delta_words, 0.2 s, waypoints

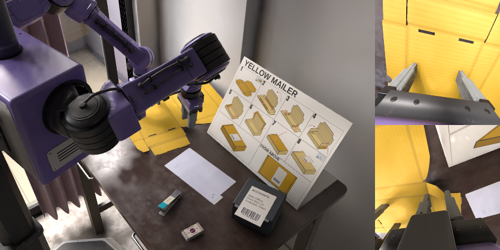R 4 898 1024, -4 100 8, 44 9 -90, 35. L -162 942 1166, 0 100 0, 90 0 44, 91. Base. Camera 957, 0 67 74, 100 0 0

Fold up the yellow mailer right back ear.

R left 25 up 14 away 52 tipaway 6 tipleft 3 close 1 L left 1 down 8 tipaway 0 B500500500
